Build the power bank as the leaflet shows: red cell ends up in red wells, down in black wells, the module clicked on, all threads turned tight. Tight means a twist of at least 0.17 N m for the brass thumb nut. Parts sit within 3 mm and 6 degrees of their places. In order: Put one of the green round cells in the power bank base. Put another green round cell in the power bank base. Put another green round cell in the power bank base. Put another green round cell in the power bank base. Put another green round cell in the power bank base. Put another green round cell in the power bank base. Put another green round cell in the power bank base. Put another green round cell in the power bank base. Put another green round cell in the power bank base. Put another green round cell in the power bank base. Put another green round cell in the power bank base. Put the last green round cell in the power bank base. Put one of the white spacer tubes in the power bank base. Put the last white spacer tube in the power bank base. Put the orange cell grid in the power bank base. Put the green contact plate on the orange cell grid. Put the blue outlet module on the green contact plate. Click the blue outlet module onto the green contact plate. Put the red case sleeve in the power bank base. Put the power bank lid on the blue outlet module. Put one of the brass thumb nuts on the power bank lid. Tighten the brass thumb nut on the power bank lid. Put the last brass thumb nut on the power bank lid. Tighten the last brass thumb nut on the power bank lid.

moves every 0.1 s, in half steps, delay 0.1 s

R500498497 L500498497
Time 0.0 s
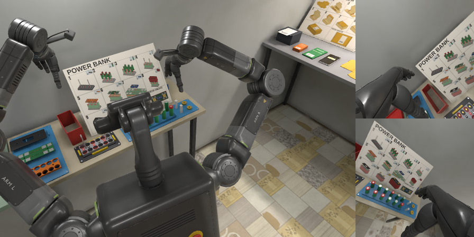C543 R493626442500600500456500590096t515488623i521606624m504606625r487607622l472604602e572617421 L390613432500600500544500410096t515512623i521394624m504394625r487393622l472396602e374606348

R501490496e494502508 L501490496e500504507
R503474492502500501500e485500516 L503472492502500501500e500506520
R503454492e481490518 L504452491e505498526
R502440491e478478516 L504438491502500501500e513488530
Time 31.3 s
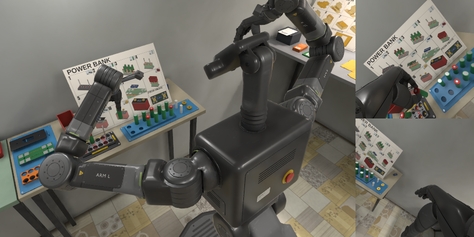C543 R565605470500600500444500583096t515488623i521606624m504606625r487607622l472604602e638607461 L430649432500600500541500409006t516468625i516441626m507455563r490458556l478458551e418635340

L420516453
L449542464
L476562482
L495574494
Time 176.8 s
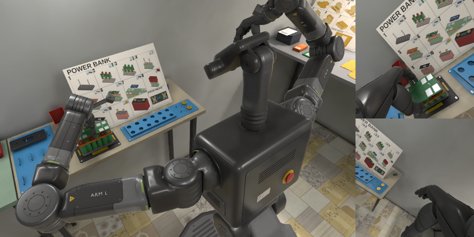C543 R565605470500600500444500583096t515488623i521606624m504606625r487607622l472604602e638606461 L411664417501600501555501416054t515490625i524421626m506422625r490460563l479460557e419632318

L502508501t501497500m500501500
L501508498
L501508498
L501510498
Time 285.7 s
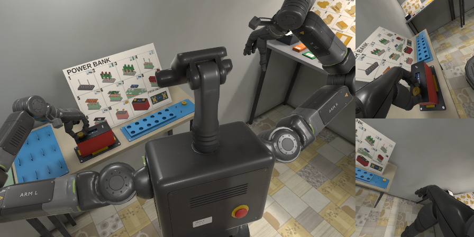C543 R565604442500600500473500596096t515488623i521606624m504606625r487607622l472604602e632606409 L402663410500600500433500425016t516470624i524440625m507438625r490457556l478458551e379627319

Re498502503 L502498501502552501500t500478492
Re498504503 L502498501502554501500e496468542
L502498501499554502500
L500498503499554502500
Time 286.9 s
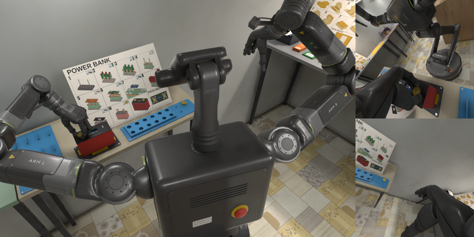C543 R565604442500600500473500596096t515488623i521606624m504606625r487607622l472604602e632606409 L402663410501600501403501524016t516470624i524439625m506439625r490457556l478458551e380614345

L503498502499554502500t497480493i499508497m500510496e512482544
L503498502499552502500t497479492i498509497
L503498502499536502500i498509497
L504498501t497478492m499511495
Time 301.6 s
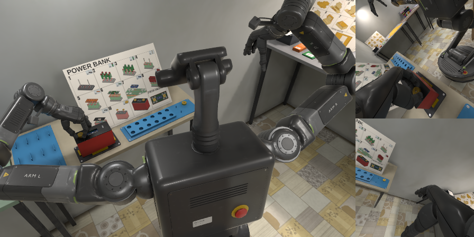C543 R565604442500600500473500596096t515488623i521606624m504606625r487607622l472604602e632606409 L402663410501600500403501476013t520468624i525441625m505439625r490457556l478458551e378623332

hold
L502498504502504501500t493479492i498507497
L502498504502516501500t493478491i498508497m500511495e500490517
L502498504502528501500t493477491
L502498504500524500500t493475490i498509497m500512495
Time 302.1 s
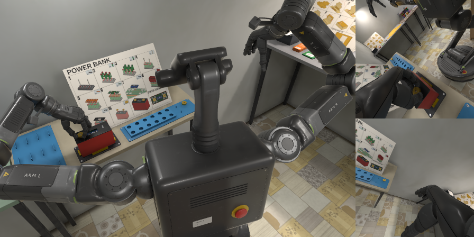C543 R565604442500600500473500596096t515488623i521606624m504606625r487607622l472604602e632606409 L402663410500600501401500483013t520467624i525441625m505439625r490457556l478458551e379621334

Lt492472488i497511496m500514494
L503498502500504500500t491473488
Li498510496m501512494
Lt489475489
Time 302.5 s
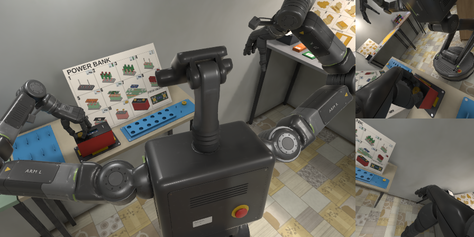C543 R565604442500600500473500596096t515488623i521606624m504606625r487607622l472604602e632606409 L402663410500600500400500491012t522467624i525441625m504439625r490457556l478458551e379621335

L505498504502510501500t489476490i498510497m501512495
L505498504502526501500t488477490i498508498m500512495
L505498504500530500500t487477491i498507498m500511495
Lt487479491
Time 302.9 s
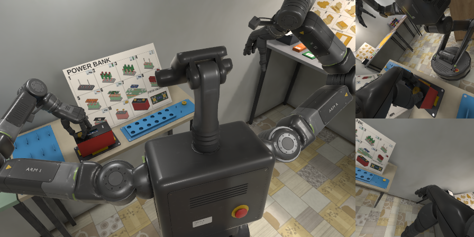C543 R565604442500600500473500596096t515488623i521606624m504606625r487607622l472604602e632606409 L402663410500600501400500503012t522467624i525441625m504439625r490457556l478458551e379620338

Lt487481492m501509496
Lt487482493i498506498m501508497
L505498504502502501500
L503498502502504501500t487480492m501509496e499492504
L502498504502510501500e501492508
L504498505500516500500
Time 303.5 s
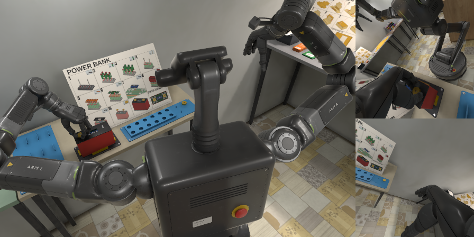C543 R565604442500600500473500596096t515488623i521606624m504606625r487607622l472604602e632606409 L402663410500600501400500506012t521467624i525441625m505439625r490457556l478458551e379619339

L504498505500514500500t487479491i498507497m501510495
Lt487478491i498508497
Lm500511495
Lt486475489i498509497m500512495
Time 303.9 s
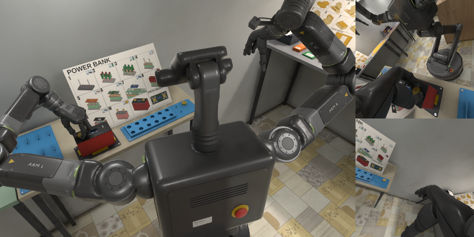C543 R565604442500600500473500596096t515488623i521606624m504606625r487607622l472604602e632606409 L402663410500600500401500512012t522467624i525441625m505439625r490457556l478458551e379619341

Lt486474488m500513494
Li498509497
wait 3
L502498501500500500500
hold
hold
L503498502
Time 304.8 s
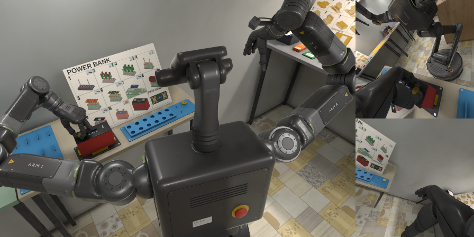C543 R565604442500600500473500596096t515488623i521606624m504606625r487607622l472604602e632606409 L402664409501600500401501512011t521466624i525441625m504439625r490457556l478458551e379619341

L502498501500500500500
hold
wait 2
L501498498500500500500
hold
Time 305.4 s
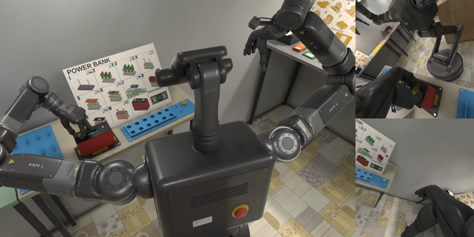C543 R565604442500600500473500596096t515488623i521606624m504606625r487607622l472604602e632606409 L402664409501600500401501511011t520466623i525441625m504438625r490457556l478458551e379619341

L502498501t487476489
hold
Lt492481493i498507498m501511496
L505498504502504501500t495493498i499503500m501504499
L506498505503506502500t500501500i500499500m500499500
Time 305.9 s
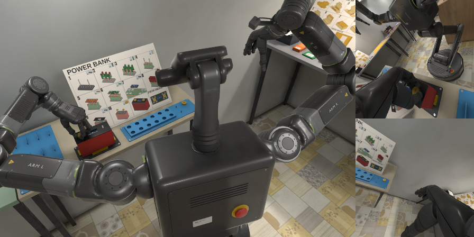C543 R565604442500600500473500596096t515488623i521606624m504606625r487607622l472604602e632606409 L402663409501600500401501511012t521466624i525441625m504438625r490457556l478458551e379619341

L506498505t499501500
Lt498501500i500498500m500497500
Lt497501500i500497500m500497500
Lt496504500i500493500m500495500r500501501l500500501
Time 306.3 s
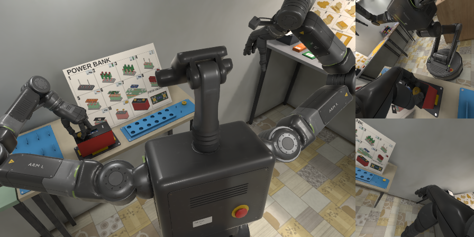C543 R565604442500600500473500596096t515488623i521606624m504606625r487607622l472604602e632606409 L402663410500600501401500513017t523469624i525439625m504436625r490457556l478458551e379619341

Lt494508500i500488500m501493500r500502504l500501504
Lt492509500i499491500m502495500l500501503
Lt493507500r500501507l501502505
Lt497502500r500501505l500501503
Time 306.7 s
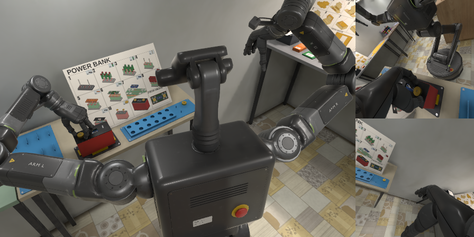C543 R565604442500600500473500596096t515488623i521606624m504606625r487607622l472604602e632606409 L402663410500600501401500513034t515478624i524429625m505430625r490459560l478460555e379619341

Lt500499500i499500500m501500500r500501504l500500503
Lr500500502l500500502
Lr500500502
L500490500r500500502
L501472498l501500501
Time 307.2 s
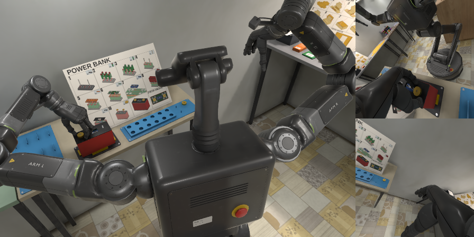C543 R565604442500600500473500596096t515488623i521606624m504606625r487607622l472604602e632606409 L402663410500600501401500513034t515478624i524429625m506429625r490460565l478460558e379619341

L511460506500496500500
L528464519500488500500
L554478538500478500500l500501501
L579498557500466500500
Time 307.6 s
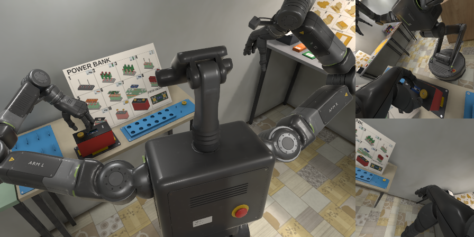C543 R565604442500600500473500596096t515488623i521606624m504606625r487607622l472604602e632606409 L407657414500600501400500506033t515478624i524429625m506429625r490460566l479461559e380617344

L597512568500456500500e506488535
L603520573500452500500e509484542
L605522574500452500500e511482548
L605522574501452498500e519480554
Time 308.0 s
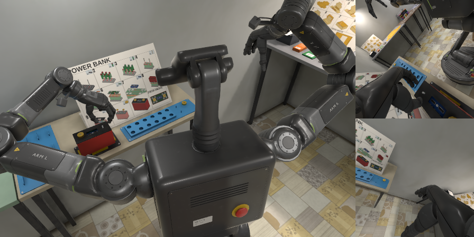C543 R565604442500600500473500596096t515488623i521606624m504606625r487607622l472604602e632606409 L427660428499600500403499475033t515477624i524429625m506429625r490460566l479461560e382614352

L605522574501452498500e523476560
L603520573503452500500e529470567
L603522573503452500500e537466573
L605518574503452500500e552456584
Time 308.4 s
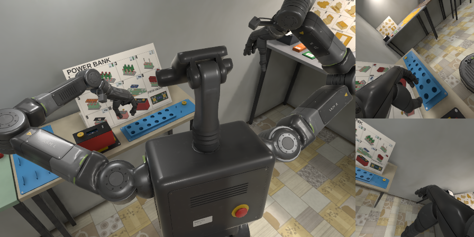C543 R565604442500600500473500596096t515488623i521606624m504606625r487607622l472604602e632606409 L447665443500600500416499445033t515477624i524429625m506429625r490460566l478461560e388608365

L603522573503452500500e567450591
L603520573503452500500e583438590
L602522574503454500500e600436590
L603518575502452501500e616444592
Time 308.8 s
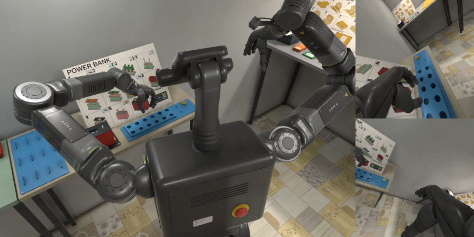C543 R565604442500600500473500596096t515488623i521606624m504606625r487607622l472604602e632606409 L468669458500600500438500422033t515477624i524429625m506429625r490460566l479461560e403597383

L602520574502452501500e618470589
L603520575503452500500e623490585
L602524574503452500500e615518579
L602522574503450500500e604554578
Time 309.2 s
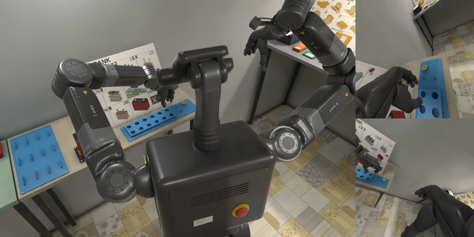C543 R566605442500600500473500596096t515488623i521606624m504606625r487607622l472604602e632606409 L488674472500600499465499406033t515477624i524429625m506429625r490460566l478461560e426595400

L591524566502454501500e592572567
L566528549502466501500
L542526531502480501500
L519514514
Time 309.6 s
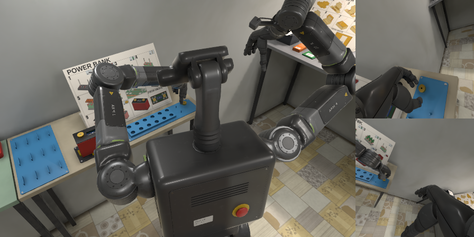C543 R566605442500600500473500596096t515488623i521606624m504606625r487607622l472604602e632606409 L503679483499600499489499401033t515477624i524429625m506429625r490460566l479461560e442606410

hold
hold
L497498498501500498500
hold
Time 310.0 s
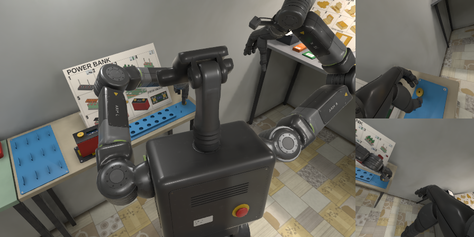C543 R566604442500600500473500596096t515488623i521606624m504606625r487607622l472604602e632606409 L504680484500600500490500401033t515477624i524429625m506429625r490460566l479461560e443607410

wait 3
L498496499
hold
L497496498
hold
hold
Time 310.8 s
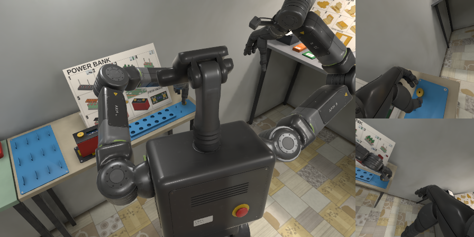C543 R566605442500600500473500596096t515488623i521606624m504606625r487607622l472604602e632606409 L503680484500600500490500401033t515477624i524429625m506429625r490460566l479461560e443607410

hold
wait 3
L498516499
L498530499t500498500i500502500m500503500
L500528497t500495500i500504500m500505500
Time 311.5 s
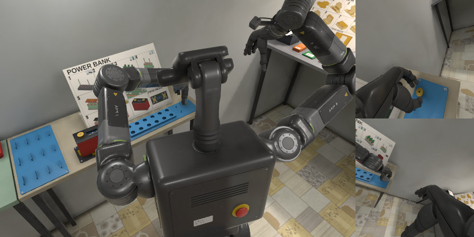C543 R566605442500600500473500596096t515488623i521606624m504606625r487607622l472604602e632606409 L503683484500600500490500401033t515477624i523429625m506430625r490460566l479461560e443608411

Lm500505500
Lt500496500i500504500m500505500
Lt500496500i500504500m500505500
Lt500496500i500504500m500505500
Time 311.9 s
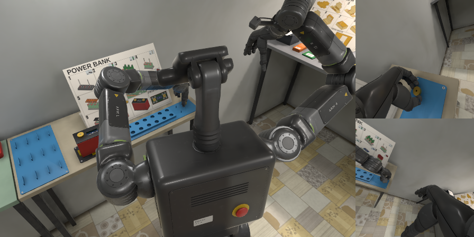C543 R566605442500600500473500596096t515488623i521606624m504606625r487607622l472604602e632606409 L503685484500600500490500401023t515473624i524433625m506436625r490460566l479461560e443609411

Lt500499500i500504500m500503500
Lt500501500i500504500m500500499
Li500504500
hold
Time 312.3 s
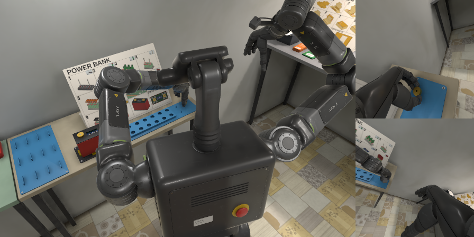C543 R566605442500600500473500596096t515488623i521606624m504606625r487607622l472604602e632606409 L503684484500600500490500401021t515473625i524438625m506437625r490460566l479461560e443609411

L498490499t501493499i500501500m500503500r500500499
L498464499t501491498i500501499m500504499r500500497l501499498
L494438495500498500500t501492498e496466489
L474432478500486500500i499503499m500504499r500500497l501500497e484450481
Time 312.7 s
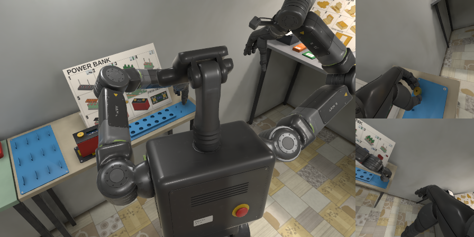C543 R566605442500600500473500596096t515488623i521606624m504606625r487607622l472604602e632606409 L503679484500600500490500400018t515471624i524438625m506438625r490460564l479461558e442606410

L450440460500472500500t500493498m500505498r500500497l500500497e467444470
L422456441500458500500t500492498i499504499r500500497e453442462
L404470428500446500500t500491498r500500497l500500498e434464461
L395476421500440500500t500490498i499505499m499506498r500500497l501499498e430476460
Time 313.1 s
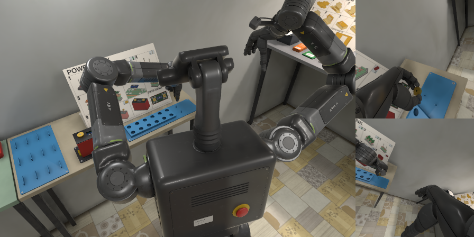C543 R566604442500600500473500596096t515488623i521606624m504606625r487607622l472604602e632606409 L490669474500600500516500401018t515471624i524438625m507438625r490460561l479461555e433596403

L393480419500440500500t500489497i499505498l501499498e437476457
L393476419499440502500r500499498l500499498e444464451
L394476418499440502500t501489497r500499498l500500498e453468452
L393476417499438502500l500499498e453472450
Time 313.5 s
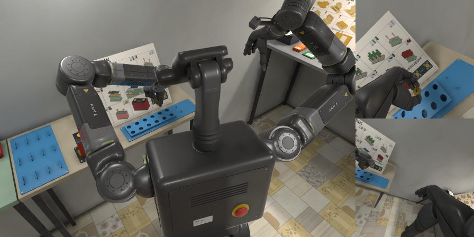C543 R566604442500600500473500596096t515488623i521606624m504606625r487607622l472604602e632606409 L469665458500600501554501416017t515471624i523439625m506438625r491459558l479460553e421590394

L391478418497438500500e451476446
L391478418497438500500r499499499l500499499e451480443
L393478419497440500500e450484440
L393476419499440502500e450488437
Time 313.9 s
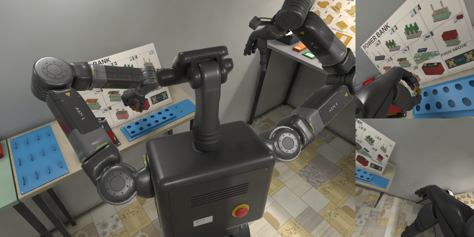C543 R566605442500600500473500596096t515488623i521606624m504606625r487607622l472604602e632606409 L448661443500600500584500445017t515471624i523439625m506438625r490459556l478459551e410586382

L393476419500440500500t500489497r500498499e449496434
L393478419500438500500e452498431
L401486425497442500500
L420500440497454500500
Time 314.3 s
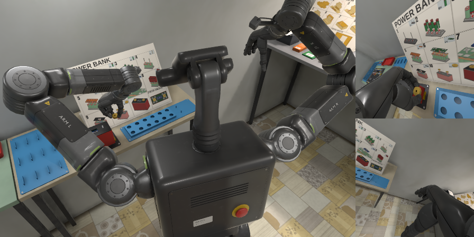C543 R566605442500600500473500596096t515488623i521606624m504606625r487607622l472604602e632606409 L427657427500600501599500483017t515471624i523439625m506438625r490457556l478458551e400585368

L447514457499470502500
L472514477499484502500
hold
hold
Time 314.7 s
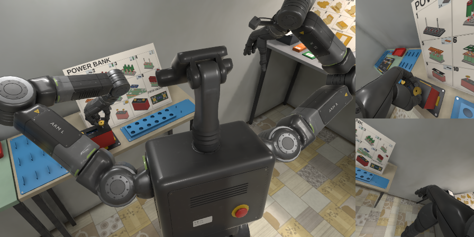C543 R565605442500600500473500596096t515488623i521606624m504606625r487607622l472604602e632606409 L420659422500600500600500497017t515471624i523439625m506438625r490457556l478458551e397588365

L498498499
Li500504499m500507497
hold
hold
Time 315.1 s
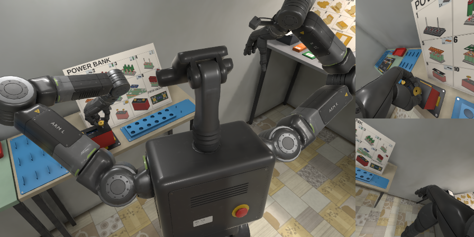C543 R565605442500600500473500596096t515488623i521606624m504606625r487607622l472604602e632606409 L420659422499600500600501497017t515471624i524439625m506439625r490457556l478458551e397588365

hold
L501498498t500491498i499503499m500506497
Lt500493499m500505498
hold
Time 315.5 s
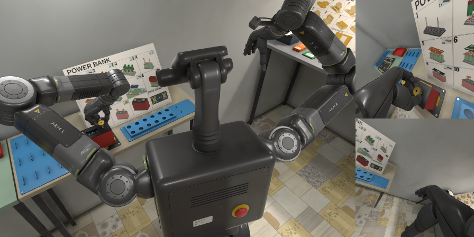C543 R565605442500600500473500596096t515488623i521606624m504606625r487607622l472604602e632606409 L420659422499600500600501497018t515471624i524439625m506439625r490457556l478458551e397588365

Lt500492498i500502500
hold
hold
hold
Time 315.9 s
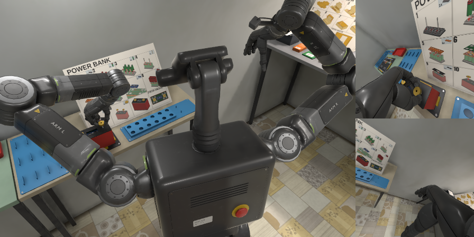C543 R565605442500600500473500596096t515488623i521606624m504606625r487607622l472604602e632606409 L420659422499600500600501497018t515471624i524438625m506438625r490457556l478458551e397588365

L501502498
L501506498
L501508498
L500508497
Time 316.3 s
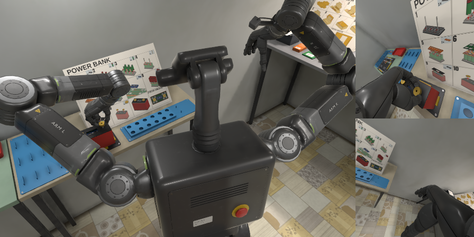C543 R566605442500600500473500596096t515488623i521606624m504606625r487607622l472604602e632606409 L420660422499600500600501497018t515471624i524438625m506438625r490457556l478458551e397588365

L500510497
L500508497
hold
hold
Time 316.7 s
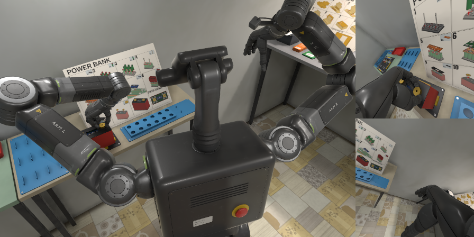C543 R565605442500600500473500596096t515488623i521606624m504606625r487607622l472604602e632606409 L420662422499600500600501497018t515471624i524438625m506438625r490457556l478458551e397589366

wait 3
L501498498
hold
hold
L501500498501546498500t501490497i499505498m500507497
L503500500500592497500t501489497e444546428
L501500498501618498500t501488497m500508497e426584402
L500500497500620500500t501487496i499507498m500509496
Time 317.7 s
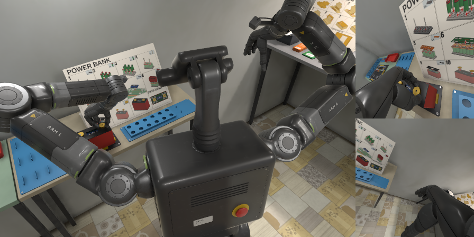C543 R565605442500600500473500596096t515488623i521606624m504606625r487607622l472604602e632606409 L421662422500600499591499459017t515470624i524438625m506438625r490457556l478458551e388597355

L501498498502618501500t501485496m500510496
L501498498502616501500i498508498
L501498498503610500500t500484495
L501498498501602498500i499507498e489550429
